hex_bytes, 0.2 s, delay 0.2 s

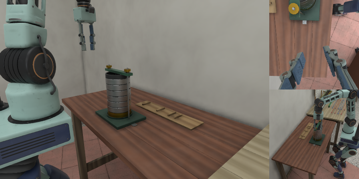R -247 16 914, 1 100 0, -58 1 -81, 46. Base. Camera 373, -1 27 96, 100 2 0

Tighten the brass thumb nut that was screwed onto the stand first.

done
